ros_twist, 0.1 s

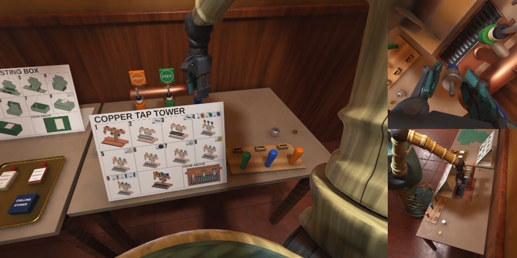R 669 -288 950, 0 -1 -100, 98 21 0, 50. Base. Camera 126 -33 1321, 66 -29 -69, -40 -92 0

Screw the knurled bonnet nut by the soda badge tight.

twist: {linear: {x: 0.000, y: 0.000, z: 0.000}, angular: {x: 0.01, y: 0.03, z: 2.04}}
gripper: {position: 0.050}
cmd_vel: {linear: {x: 0.000, y: 0.000}, angular: {z: 0.00}}
